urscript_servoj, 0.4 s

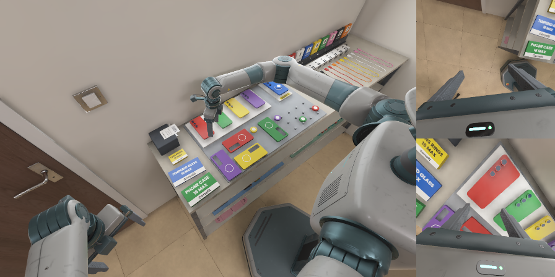R joints 80 27 -81 91 -100 94 -136, 653 -117 75, 1 0 -100, 32 -95 0, 89. L joints -29 126 22 101 119 -74 23, 541 481 253, 0 0 -100, 0 -100 0, 128. Torso joints 722. Base. Camera 270 375 866, 38 -43 -82, -81 -59 -6
servoj([1.3951, 0.4648, -1.4087, 1.5805, -1.7428, 1.6436, -2.3682]) # right
rq_move(78) # right
servoj([-0.5052, 2.1919, 0.3894, 1.7598, 2.0777, -1.2948, 0.3942]) # left
rq_move(0) # left
set_torso([0.722])
set_base([0.000, 0.000, 0.0000])

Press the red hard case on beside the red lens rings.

servoj([1.3618, 0.6303, -1.4578, 1.9686, -1.7372, 1.6218, -2.8791]) # right
servoj([-0.5064, 2.1923, 0.3895, 1.7590, 2.0770, -1.2942, 0.3940]) # left
set_base([0.000, 0.000, -0.0003])
